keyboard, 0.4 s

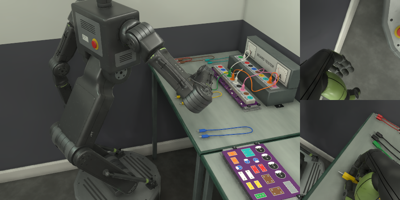R 145 873 1323, -26 96 -10, -38 0 92, 3, tips 18 33 106, 18 58 107, 6 44 74, -10 41 66, -21 39 60. L -523 1230 1412, -33 65 -68, 6 -71 -71, 36, tips 15 -21 124, 21 -72 126, 4 -73 125, -12 -73 122, -27 -75 109. Base. Camera 1668, 0 55 83, 100 1 0

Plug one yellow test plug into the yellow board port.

R> x3 thumb 2 13 -8 index 3 -11 -7 middle 0 0 -4 ring 0 0 -3 little 1 0 -3
